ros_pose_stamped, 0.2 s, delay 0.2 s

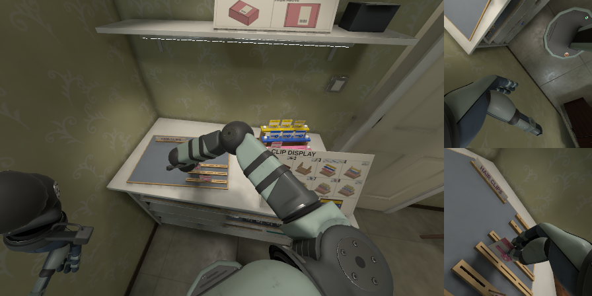R 604 -107 97, 10 -6 -99, 86 -49 12, 0, tips 13 33 104, 20 43 105, 5 44 105, -8 34 49. L 265 251 337, -71 44 -55, -62 0 79, 81, tips 13 10 103, 18 -89 104, 3 -90 105, -11 -90 102. Base. Head -26 47. Camera 127 -32 719, 61 -30 -73, -43 -90 0
right_pose: {position: {x: 0.6041, y: -0.1071, z: 0.0972}, orientation: {x: 0.863, y: 0.502, z: 0.030, w: 0.052}}
right_gripper: {position: 0.0000}
right_thumb: {thumb_x: 0.0126, thumb_y: 0.0326, thumb_z: 0.1043}
right_index: {index_x: 0.0200, index_y: 0.0434, index_z: 0.1053}
right_middle: {middle_x: 0.0046, middle_y: 0.0439, middle_z: 0.1050}
right_ring: {ring_x: -0.0082, ring_y: 0.0341, ring_z: 0.0488}
left_pose: {position: {x: 0.2653, y: 0.2510, z: 0.3367}, orientation: {x: 0.550, y: -0.689, z: -0.446, w: 0.156}}
left_gripper: {position: 0.0806}
left_thumb: {thumb_x: 0.0126, thumb_y: 0.0103, thumb_z: 0.1033}
left_index: {index_x: 0.0177, index_y: -0.0890, index_z: 0.1043}
left_middle: {middle_x: 0.0034, middle_y: -0.0895, middle_z: 0.1053}
left_ring: {ring_x: -0.0106, ring_y: -0.0901, ring_z: 0.1021}
base: {forward: 0.0000, left: 0.0000, turn_left: 0.000}
head: {pan: -0.449, tilt: 0.821}

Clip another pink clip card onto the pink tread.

right_pose: {position: {x: 0.5855, y: -0.1954, z: 0.1254}, orientation: {x: 0.859, y: 0.509, z: 0.027, w: 0.049}}
right_thumb: {thumb_x: 0.0136, thumb_y: 0.0403, thumb_z: 0.1018}
right_index: {index_x: 0.0186, index_y: 0.0396, index_z: 0.1040}
right_middle: {middle_x: 0.0052, middle_y: 0.0409, middle_z: 0.1037}
right_ring: {ring_x: -0.0082, ring_y: 0.0356, ring_z: 0.0467}
left_pose: {position: {x: 0.2652, y: 0.2493, z: 0.3370}, orientation: {x: 0.550, y: -0.688, z: -0.447, w: 0.156}}
